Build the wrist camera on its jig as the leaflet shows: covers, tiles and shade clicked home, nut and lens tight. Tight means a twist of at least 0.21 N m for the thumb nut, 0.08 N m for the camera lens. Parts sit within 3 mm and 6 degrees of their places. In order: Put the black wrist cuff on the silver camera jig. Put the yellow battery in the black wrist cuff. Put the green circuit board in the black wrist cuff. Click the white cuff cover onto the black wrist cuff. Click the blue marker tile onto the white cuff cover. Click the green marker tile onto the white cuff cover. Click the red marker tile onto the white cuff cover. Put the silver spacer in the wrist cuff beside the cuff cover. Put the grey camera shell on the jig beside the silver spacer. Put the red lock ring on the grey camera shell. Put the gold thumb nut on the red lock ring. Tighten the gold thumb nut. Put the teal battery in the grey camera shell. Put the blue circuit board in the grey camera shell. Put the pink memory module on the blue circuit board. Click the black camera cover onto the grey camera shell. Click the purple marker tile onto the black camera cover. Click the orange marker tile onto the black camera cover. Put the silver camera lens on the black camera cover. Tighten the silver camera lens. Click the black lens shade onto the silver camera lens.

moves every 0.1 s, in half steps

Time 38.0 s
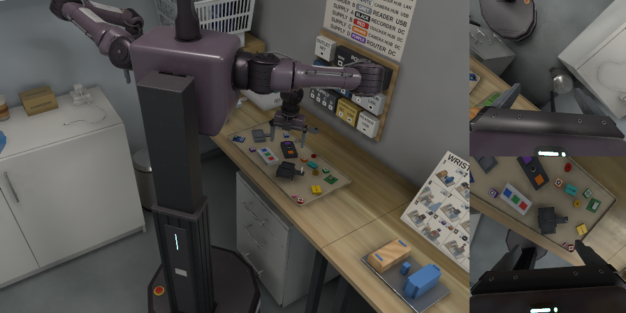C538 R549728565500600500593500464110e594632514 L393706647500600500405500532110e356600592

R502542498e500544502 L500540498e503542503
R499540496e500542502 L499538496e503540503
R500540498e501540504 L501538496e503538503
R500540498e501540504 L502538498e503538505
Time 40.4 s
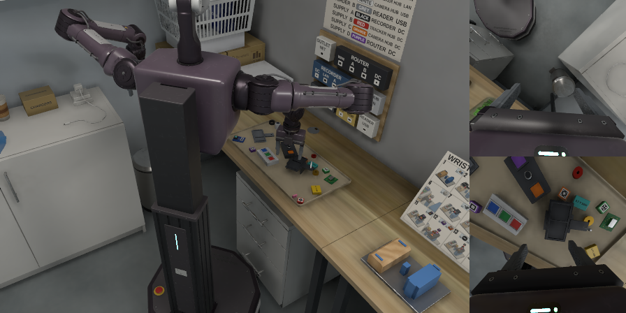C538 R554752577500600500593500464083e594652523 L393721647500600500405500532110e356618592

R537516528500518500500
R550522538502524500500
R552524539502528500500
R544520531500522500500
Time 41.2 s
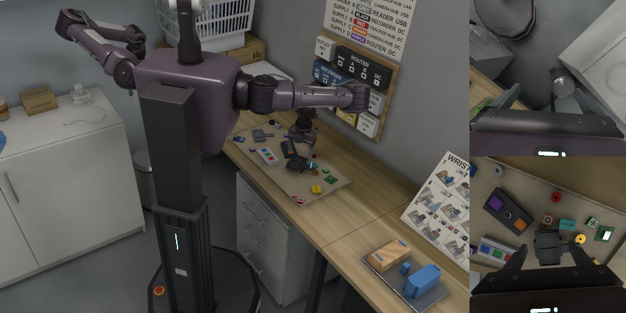C538 R567758587500600499583500444083e593654527 L393721647500600500405500532110e356618592

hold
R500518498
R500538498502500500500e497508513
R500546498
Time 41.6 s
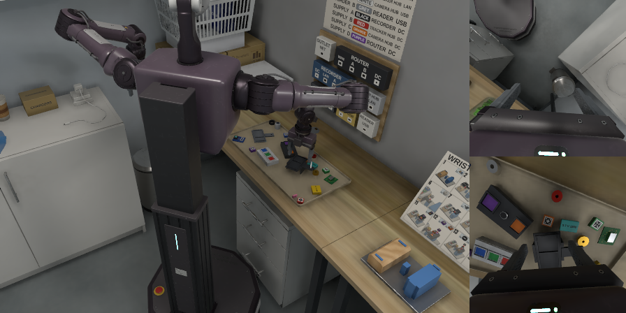C538 R567763587500600500583500444083e593655528 L393721647500600500405500532110e356618592

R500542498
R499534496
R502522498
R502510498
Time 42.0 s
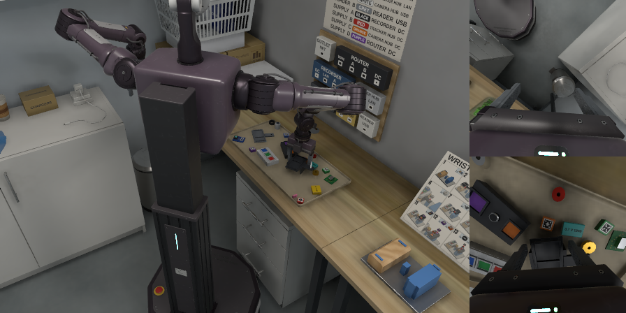C538 R568770587500600500583500444083e592658531 L393721647500600500405500532110e356618592

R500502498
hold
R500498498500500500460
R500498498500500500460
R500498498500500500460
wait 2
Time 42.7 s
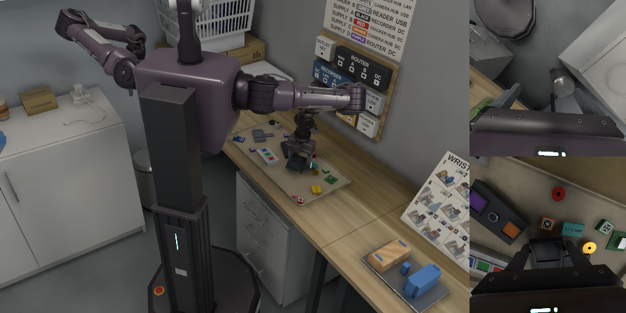C538 R567770587500600500583500444071e592658531 L393721647500600500405500532110e356618592

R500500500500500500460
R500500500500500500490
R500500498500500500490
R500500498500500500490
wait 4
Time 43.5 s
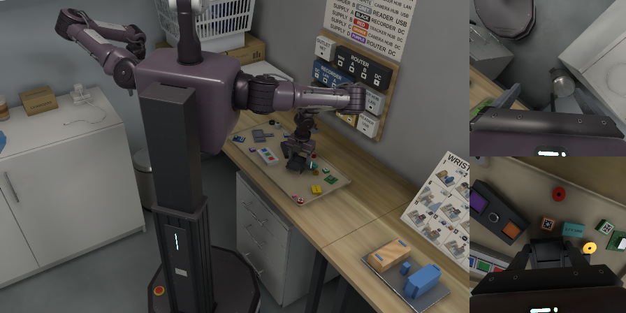C538 R567770587500600500583500444070e592658531 L393721647500600500405500532110e356618592

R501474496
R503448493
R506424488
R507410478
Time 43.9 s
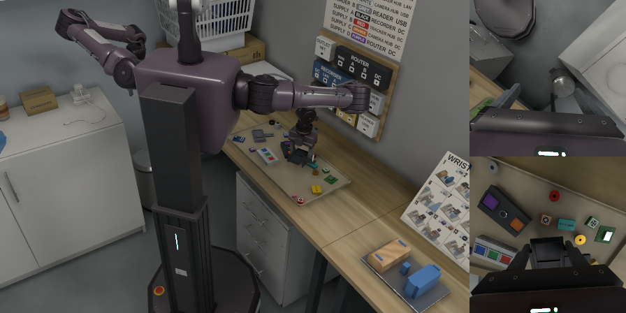C538 R568758586500600500583500444070e593654526 L393721647500600500405500532110e356618592

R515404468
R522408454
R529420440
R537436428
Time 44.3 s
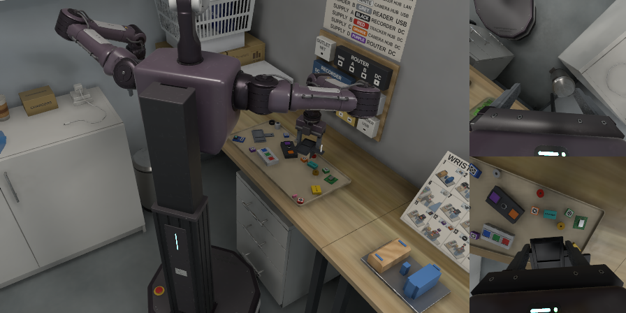C538 R574739575500600500583500444070e594648511 L393721647500600500405500532110e356618592

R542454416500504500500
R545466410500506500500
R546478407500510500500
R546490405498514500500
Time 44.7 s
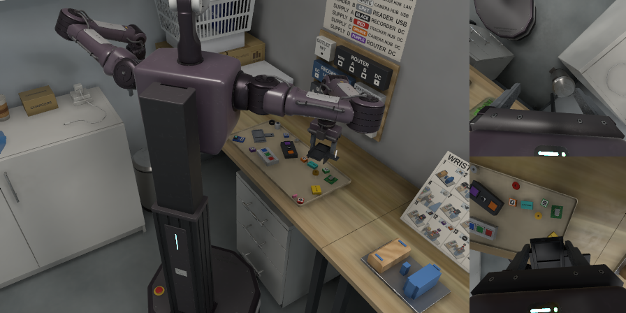C538 R584732556500600501579500439070e589645487 L393721647500600500405500532110e356618592

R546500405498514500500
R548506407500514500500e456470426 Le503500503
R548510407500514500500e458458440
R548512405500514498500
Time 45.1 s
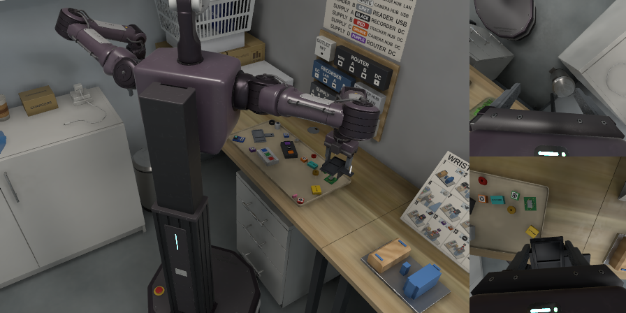C538 R594734535500600500572500431070e580639470 L393721647500600500405500532110e356617592

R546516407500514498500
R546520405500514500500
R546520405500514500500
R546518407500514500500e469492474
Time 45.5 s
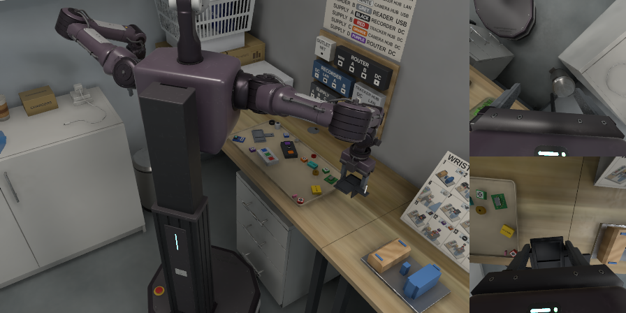C538 R605738515500600500565500424070e571633461 L393721647500600500405500532110e356617592

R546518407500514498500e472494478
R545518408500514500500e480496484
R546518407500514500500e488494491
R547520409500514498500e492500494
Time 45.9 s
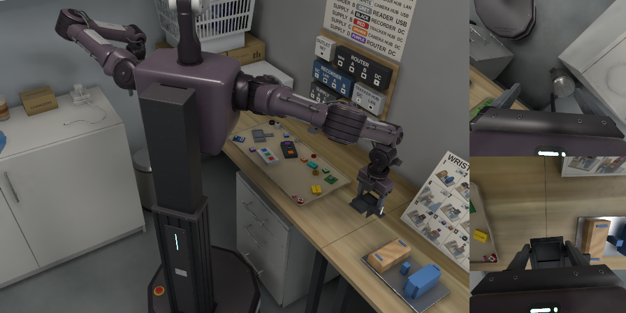C538 R615743495500600500556500417070e566632457 L393721647500600500405500532110e356618592

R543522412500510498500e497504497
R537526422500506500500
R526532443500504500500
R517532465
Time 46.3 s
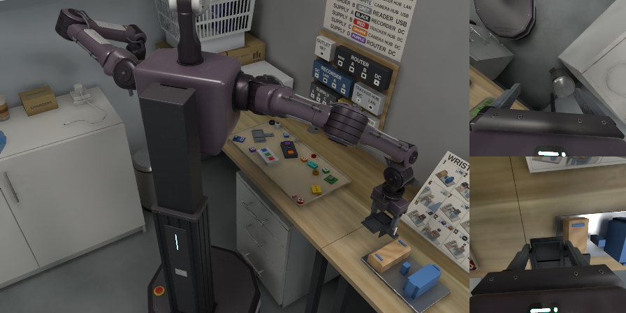C538 R623750480500600501552501415070e567634458 L393721647500600500405500532110e356618592

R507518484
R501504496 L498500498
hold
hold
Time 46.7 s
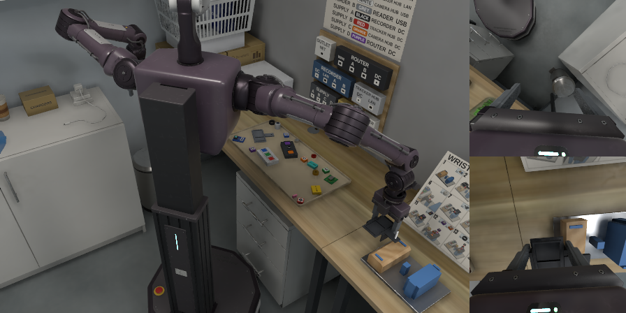C538 R624751479500600500552500415070e569635459 L393721647500600500405500532110e356618592

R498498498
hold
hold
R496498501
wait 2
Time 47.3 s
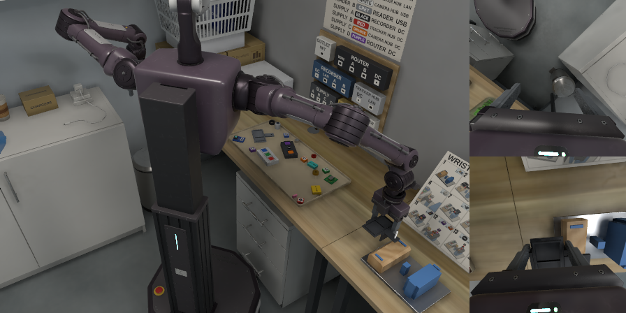C538 R623751479500600500552500415070e568635459 L393721647500600500405500532110e356618592

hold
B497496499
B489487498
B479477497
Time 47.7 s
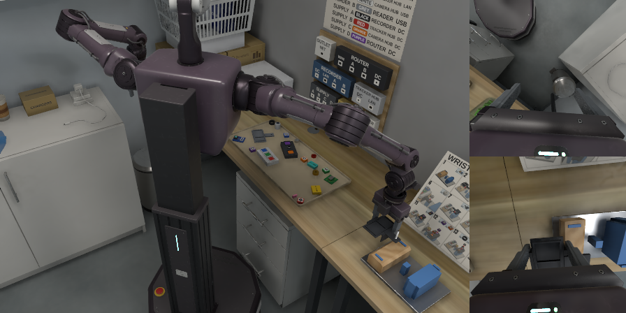C538 R624751477500600500552500414070e570635456 L395722646500600499405501532110e358618590

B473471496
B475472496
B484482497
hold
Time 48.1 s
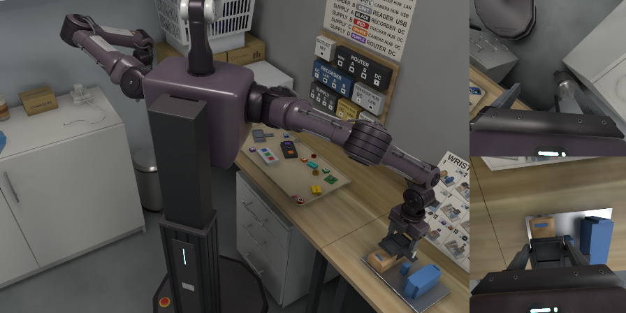C538 R632752459500600501551501414070e576635442 L405719630500600501406499533110e366618578

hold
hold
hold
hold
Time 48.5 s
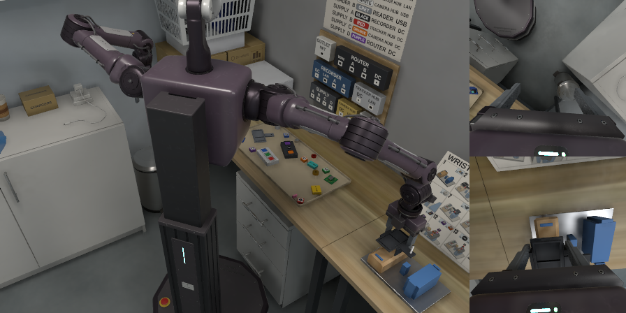C538 R630750463501600500551500414070e576635442 L403722634500600499406501533110e365618579

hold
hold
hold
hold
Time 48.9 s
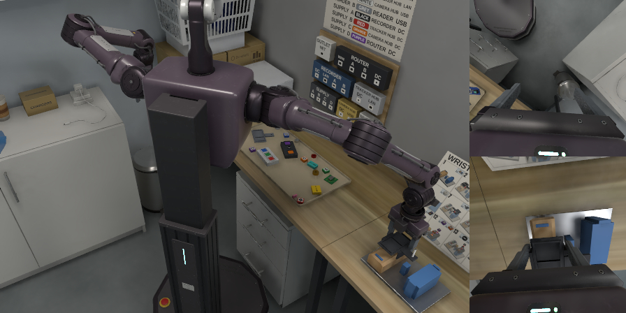C538 R632752461500600501551500414070e576635442 L404721632500600500406500533110e366618578

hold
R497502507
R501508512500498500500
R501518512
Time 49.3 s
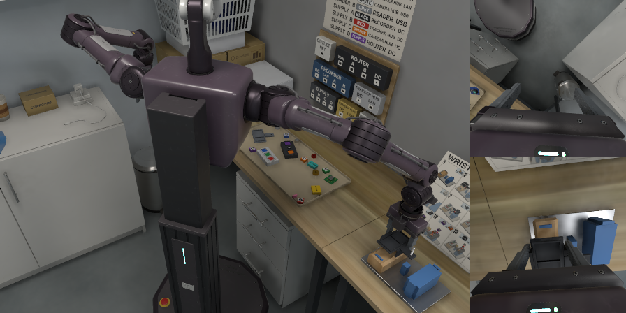C538 R631752463500600500551500414070e577635443 L404721633500600500406500533110e366618578

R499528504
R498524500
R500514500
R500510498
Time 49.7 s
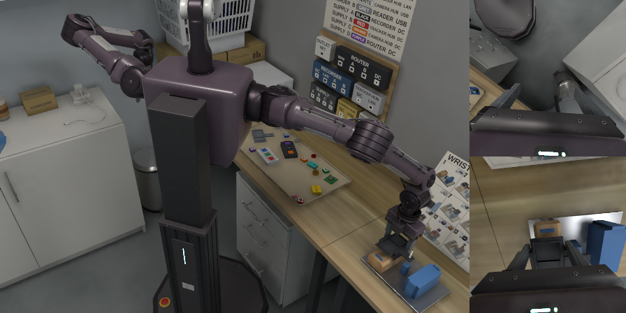C538 R632757464500600500552500414070e579637445 L404721633500600500406500533110e366618578

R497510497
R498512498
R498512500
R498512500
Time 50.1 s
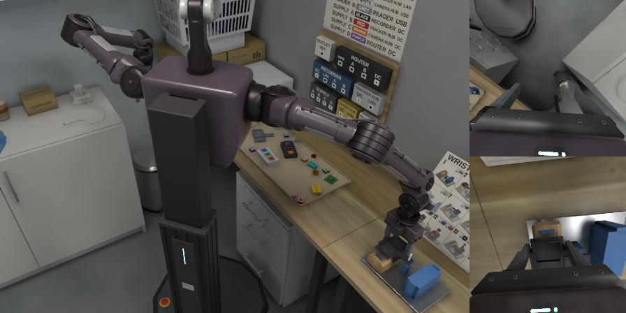C538 R632760464500600500552500414070e581638446 L404721633500600500406500533110e366618578

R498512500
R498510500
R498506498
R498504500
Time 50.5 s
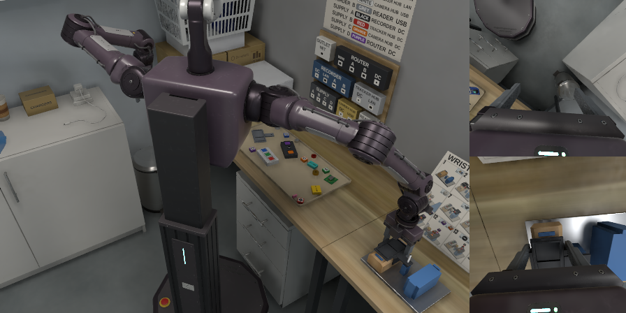C538 R632763464500600500552500414070e582639447 L404721633500600500406500533110e366618578

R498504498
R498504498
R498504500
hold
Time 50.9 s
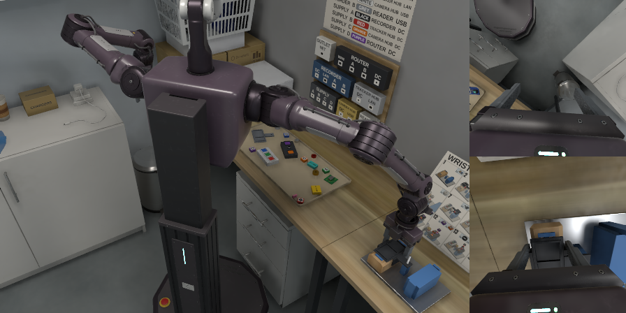C538 R632764464500600500552500414070e582640447 L404721633500600500406500533110e366618578

R498500500
hold
hold
R498498498500500500514
R498498498500500500508
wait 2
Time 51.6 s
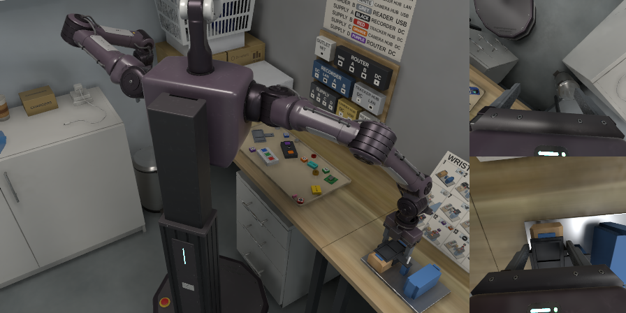C538 R632764464500600500552500414078e582640447 L404721633500600500406500533110e366618578

R498494498e494502493
R498468498e484492485
R496442501e474478477
R490440510
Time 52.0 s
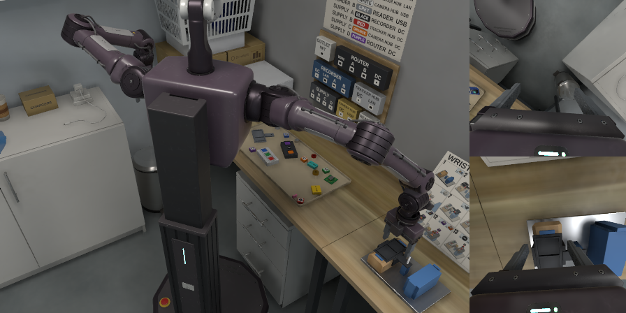C538 R631758464500600500552500414078e579638444 L404721633500600500406500533110e366618578

R482454527500502500500
R468474548500512500500
R459490563500524500470
R460500560502532500500
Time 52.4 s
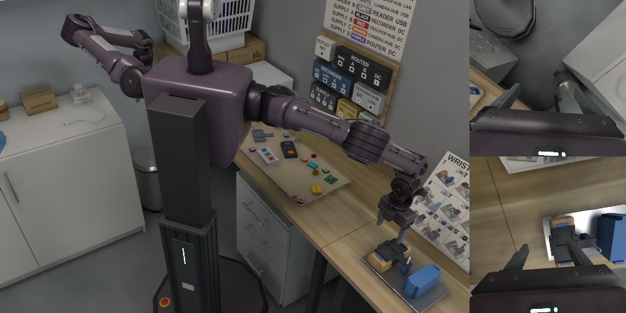C538 R625751474501600500544500410078e576636442 L404721633500600500406500533110e366618578

R466502549502536502500
R471504542500536502500e502520500
R473504541500536500500
R473504541500536500500
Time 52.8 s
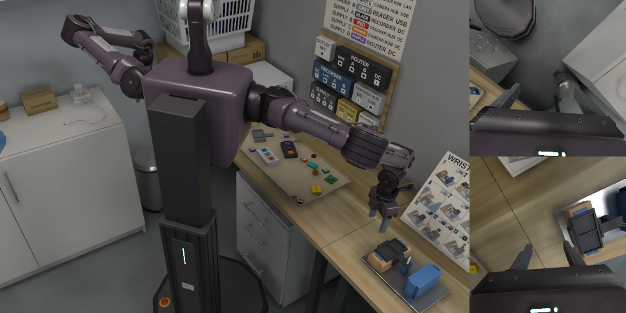C538 R619752484500600500517500402056e576639441 L404721633500600500406500533110e365618578

R473504541500538500500
R473506541500538500500
R473504541500536500500
R473504541500536500500e512518509
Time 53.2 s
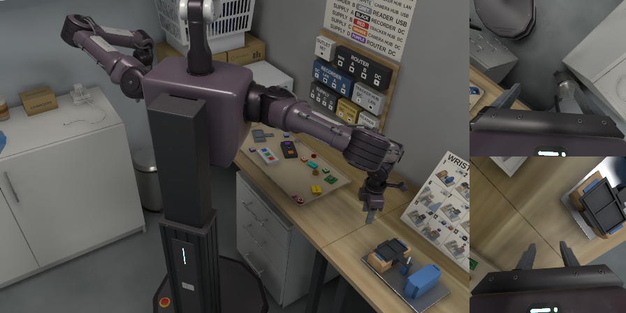C538 R613754494501600500489500401048e578642443 L404721633500600500406500533110e365618578

R473504541500536502500e514522509
R473504541500538502500
R473504541500538500500
R473504541500536500500
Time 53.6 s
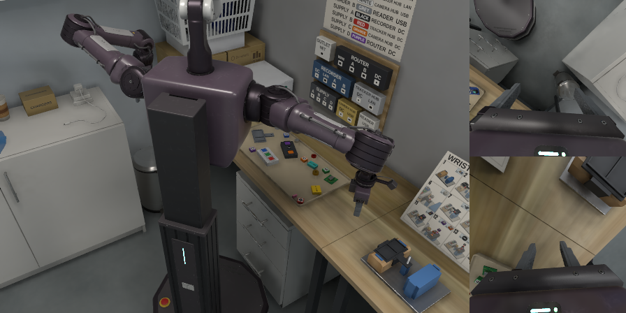C538 R607755503500600500461500408048e581646446 L404721633500600500406500533110e365618578

R472504539502536500500
R472504539502538500500
R473504541500538500500
R473504541500536500500e523514530
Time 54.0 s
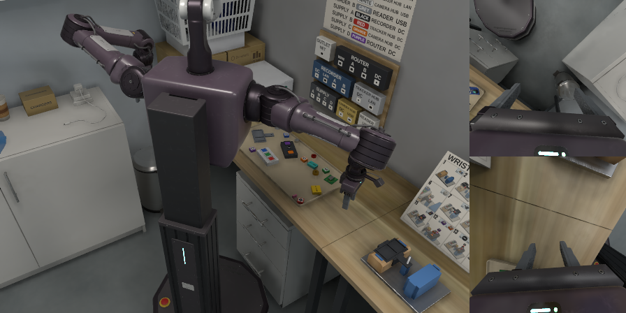C538 R601756512500600500437500422048e586647451 L404721633500600500406500533110e365618578

R473504541500536500500
R472504539500538500500
R473504541500538502500e533492544
R473504541500536502500e534488550
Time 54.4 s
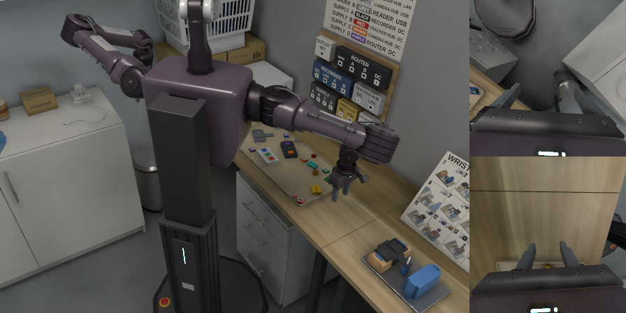C538 R595757522500600500418500443048e591648459 L404721633500600500406500533110e365618578

R473504541500536500500e532490552
R473504541502538500500
R473504541502538500500
R473504541500536500500
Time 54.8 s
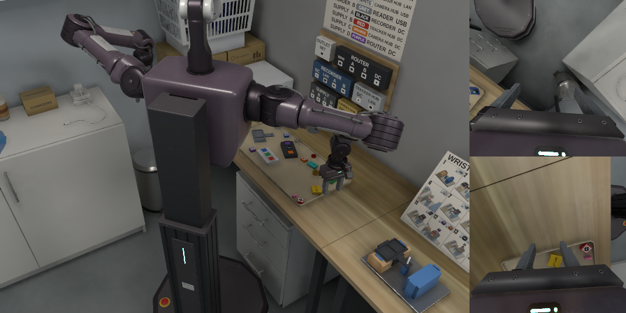C538 R589758531500600500405501468048e597647470 L404721633500600500406500533110e365618578

R471504544500536500500
R468506548500534502500
R465506553500530502500
R470504546500518500500
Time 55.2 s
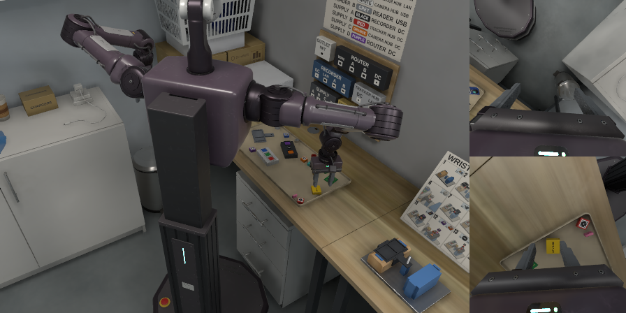C538 R583760542500600500400500493048e601648484 L404721633500600500406500533110e365618578

R477502532500508500500
R487500515
hold
hold
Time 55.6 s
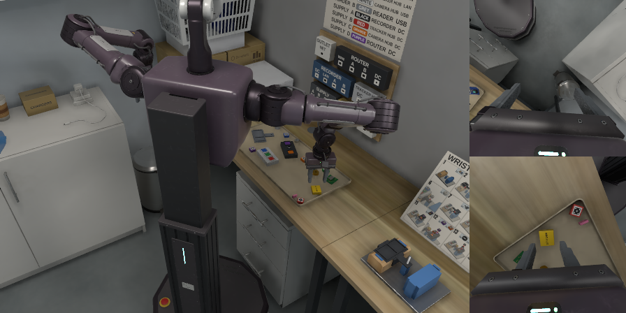C538 R579760547500600500400500497048e602648490 L404721633500600500406500533110e365618578

hold
hold
hold
hold
R502498498
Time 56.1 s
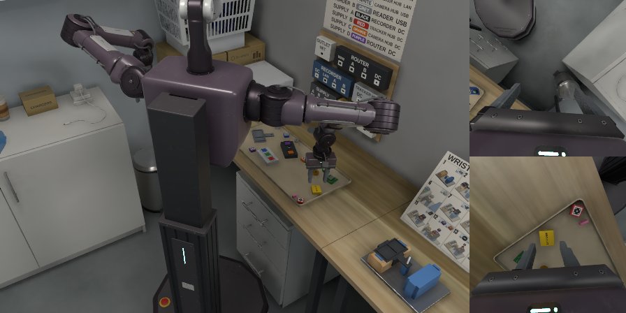C538 R580760547500600500400500496048e602648490 L404721633500600500406500533110e365618578

hold
R502500498
hold
hold
R500516498500502500500
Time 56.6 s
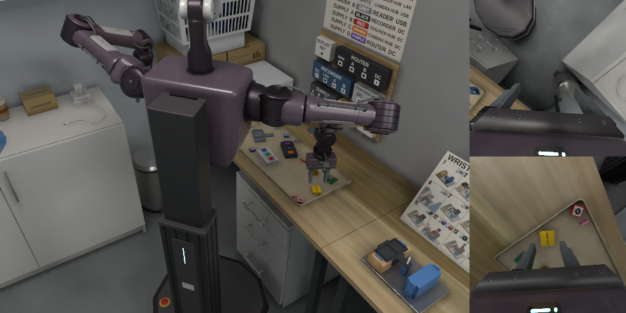C538 R580760547500600500400500496048e602648489 L404721633500600500406500533110e365618578

R500534498
R502542498
R502542498
R500532498
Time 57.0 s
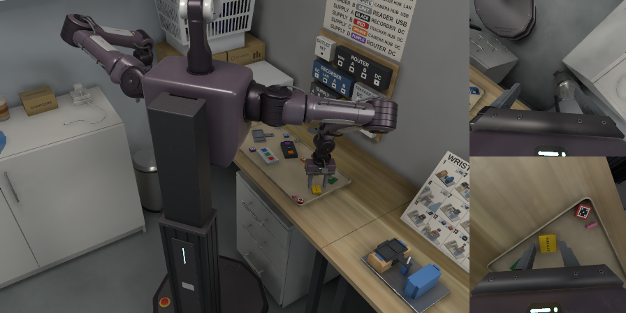C538 R580769546500600500400500497048e603651494 L404721633500600500406500533110e365618578

R498520498
R500510498
hold
hold
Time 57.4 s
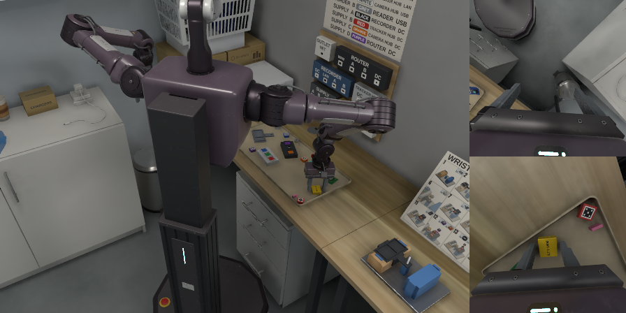C538 R580772547500600500400500497048e603652496 L404721633500600500406500533110e365618578

R500498498500502500460
R500498498500502500460
R500498498500500500460
R500500498502500500460
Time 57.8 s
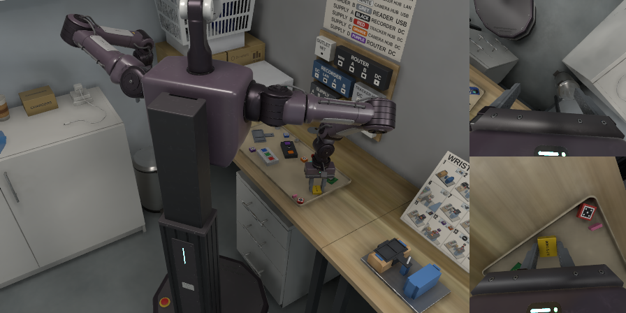C538 R580772546500600500400500498036e603652496 L404721633500600500406500533110e365618578

R500500500502500500490
R500500498500500500490
R500500498500500500490
hold
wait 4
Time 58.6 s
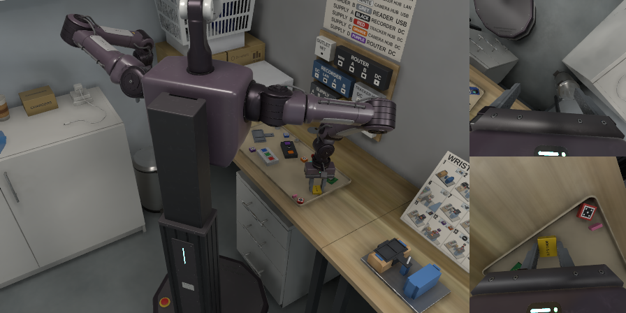C538 R580772547500600500400500498036e603652496 L404721633500600500406500533110e365618578

R503476493
R507454484
R521444465500498500500
R536446442500496500500
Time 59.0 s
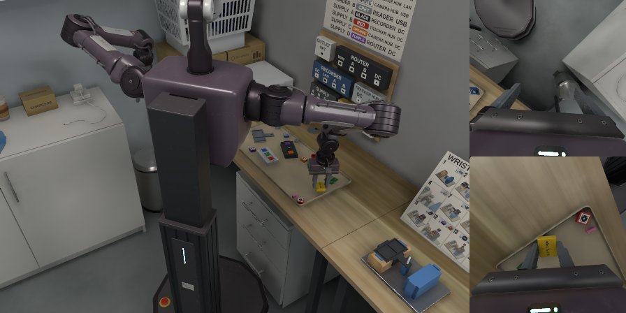C538 R583762541500600500400500497036e602649486 L404721633500600500406500533110e365618578

R547458426500492500500
R551474417500486500500
R552482414500482500500
R554486412500482498500
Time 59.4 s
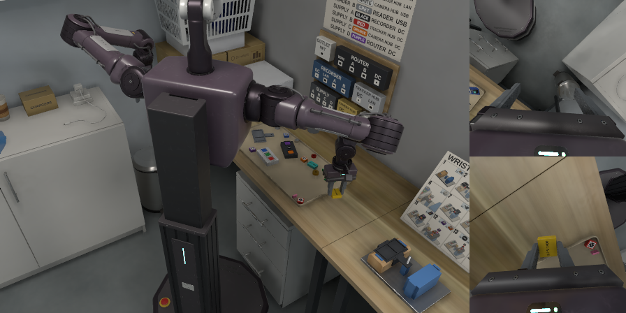C538 R595757523500600501401500486036e594646464 L404721633500600500406500533110e365618578

R554486412500482498500
R554484412500480500500e455488437
R552484414500480500500e457486448
R552486414500482500500e462484458
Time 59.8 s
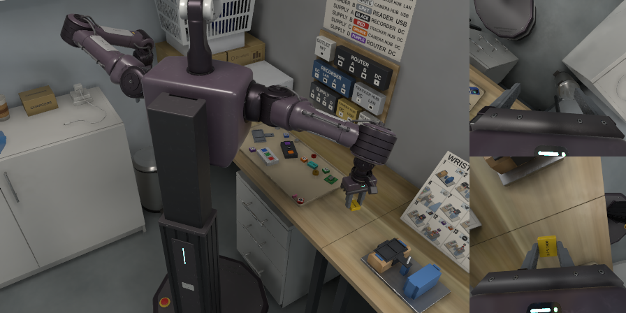C538 R606753504500600501404500472036e584642449 L404721633500600500406500533110e365618578

R554486414500482498500e466486467
R554486414500482498500
R552484412498482500500
R552484412500482500500
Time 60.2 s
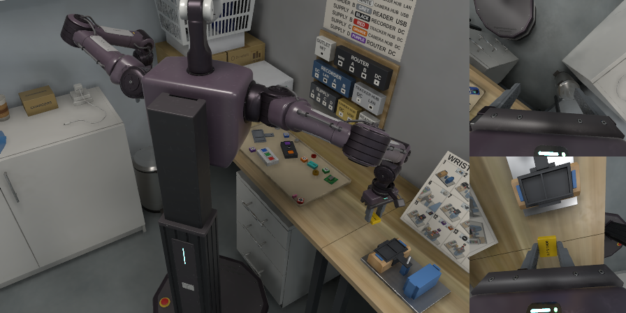C538 R619750486500600500409500459036e577638443 L404721633500600500406500533110e365618578

R552486412500482498500
R552490414500484498500e493490495
R546502422500488500500e502500502
R539514436500494500500e512506509
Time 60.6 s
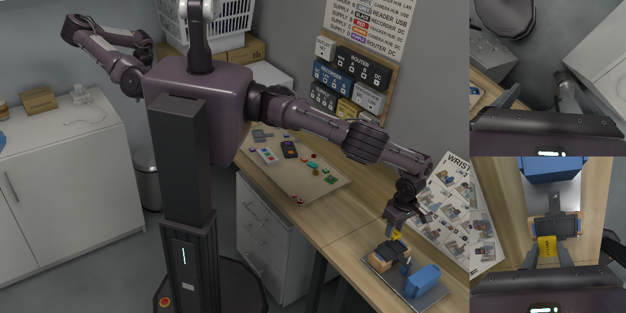C538 R629750468500600501414500450036e575635441 L404721633500600500406500533110e366618578

R526524459e512508509
R512526479e512512509
R503516493
hold
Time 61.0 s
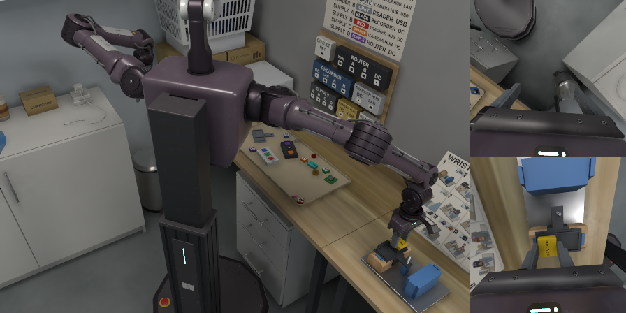C538 R632754464500600500414500449036e578637443 L404721633500600500406500533110e366618578

hold
hold
hold
R498498498500498500500
R498500498
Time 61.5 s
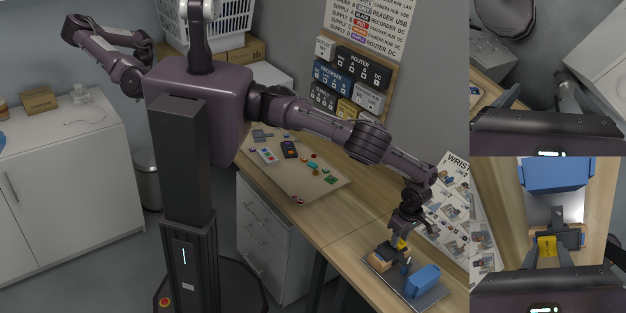C538 R632754464500600500414500449036e578637443 L404721633500600500406500533110e366618578

R496504501
R497506503
R498506500
R500506498
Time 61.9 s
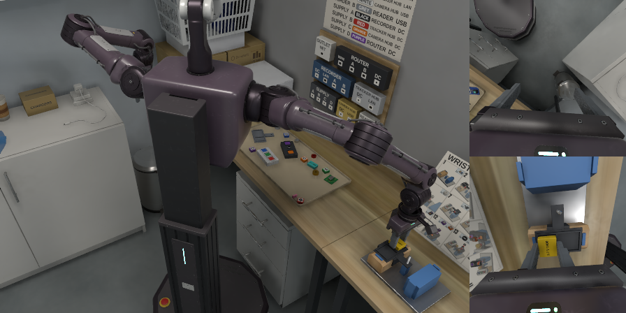C538 R632756464500600500414500449036e578638444 L404721633500600500406500533110e366618578

R498504498
R498502498
R498504498
R498504498
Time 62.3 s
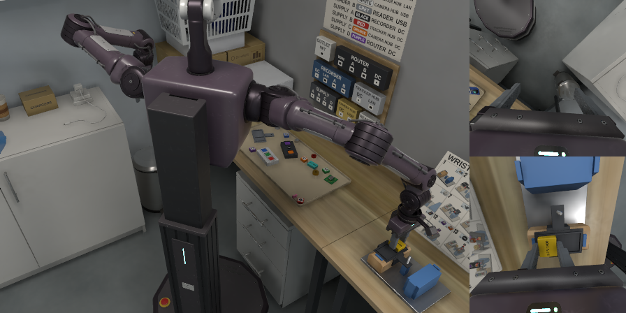C538 R632757464500600500414500449036e579638444 L404721633500600500406500533110e366618578

R498504498
hold
R500500498
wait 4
R498500498
hold
hold
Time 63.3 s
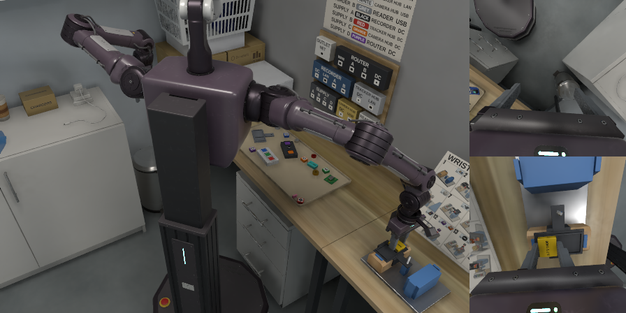C538 R632758464500600500414500449036e579638444 L404721633500600500406500533110e366618578

R498500498500500500514
R498500498500500500508
hold
hold
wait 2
